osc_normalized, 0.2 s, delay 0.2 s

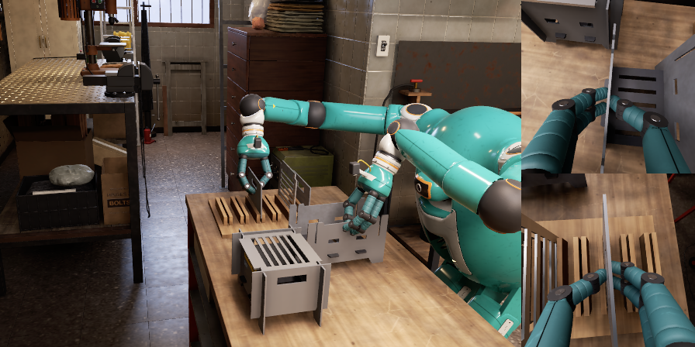R 620 -130 82, 6 45 -89, 100 -4 5, 0, tips 0 -8 144, 12 6 146, -12 5 146. L 479 186 103, 50 10 -86, 12 -99 -5, 0, tips 0 8 144, 12 -6 146, -12 -6 146. Base. Camera 952 1127 571, -25 -91 -32, -97 26 3

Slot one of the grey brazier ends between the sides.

[-0.011, 0.129, 0.236, 0.001, 0.002, 0.010, 1.00, 0.000, 0.000, 0.000, 0.000, 0.000, 0.000, 0.000, 0.000, 0.000, 0.000, 0.000, 0.000, 0.000, 0.000, 0.000, 1.00, 0.000, 0.000, 0.000, 0.000, 0.000, 0.000, 0.000, 0.000, 0.000, 0.000, 0.000, 0.000]
